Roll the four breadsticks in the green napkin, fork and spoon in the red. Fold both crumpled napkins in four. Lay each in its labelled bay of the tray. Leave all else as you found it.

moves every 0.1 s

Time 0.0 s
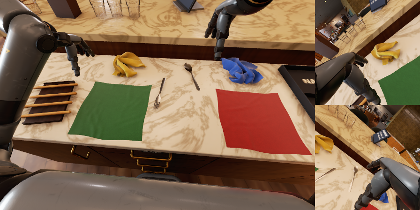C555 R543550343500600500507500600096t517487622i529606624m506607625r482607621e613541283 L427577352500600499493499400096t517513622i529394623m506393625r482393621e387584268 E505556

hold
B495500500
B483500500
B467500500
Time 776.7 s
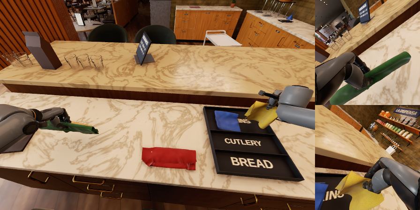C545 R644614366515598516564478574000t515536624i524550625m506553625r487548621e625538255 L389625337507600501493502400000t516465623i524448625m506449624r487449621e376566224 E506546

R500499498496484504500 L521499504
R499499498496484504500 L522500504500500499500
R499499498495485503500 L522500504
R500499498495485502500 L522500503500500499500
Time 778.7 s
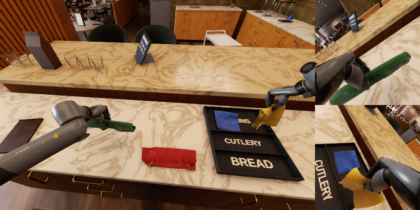C545 R642613361509598485453518587000t514536624i524550625m506553626r487548621e619541271 L438625342510600501493502400000t516465623i524448625m506449624r487449621e378579243 E506546

R500500498495484497500 L519501499
R500500499495484497500 L520501499
R500500499496485497500 L520502500
R500500498496485497500 L519502500
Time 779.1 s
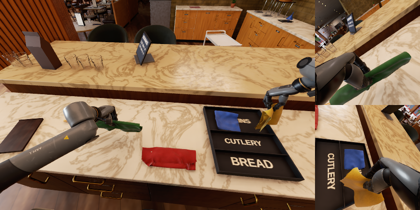C545 R643613361517597481435525572000t514536624i524550625m506553626r487548621e615544277 L446626342509600501493502400000t516465623i524448625m506449624r487449621e381583248 E506546

R500501498496484496500 L519502499500500499500
R500501498496484496500 L519502499
R501500498497485496500 L519502499
R501501498497485496500e491501510 L519502499
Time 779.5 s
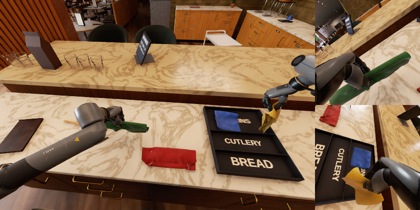C545 R643614360527594482422533554000t514536624i524550625m506553626r487548621e611546282 L455627342510599501493502400000t516465623i524448625m506449624r487449621e384588252 E506546

R500501498497484496500 L518503499
R501501498498484496500 L518503499
R501502497498484496500 L519503498
R501502497498485495500 L519503498
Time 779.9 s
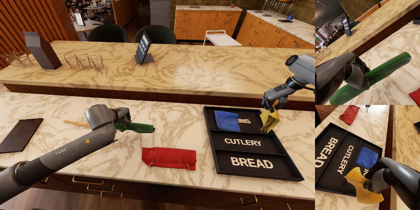C545 R644614359537592486414539533000t514536624i524550625m506553626r487548621e609546284 L463628341510599501493502400000t516465623i524448625m506449624r487449621e388593257 E506546

R501502497498485495500 L518502499
R502501497498485496500 L517502499
R501501497499487497500 L515503498
R501501498499490497500 L513502499
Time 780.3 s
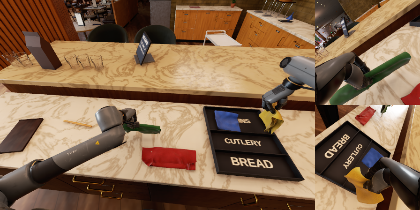C545 R645615358545589493412545513000t514537624i524550625m506553626r487548621e610546284 L470629341510599501493502400000t516465623i524448625m506449624r487449621e393597260 E506546

R501501498499493498500 L508501499
R500500500500496499500 L504500499
hold
R499500500 L500500500
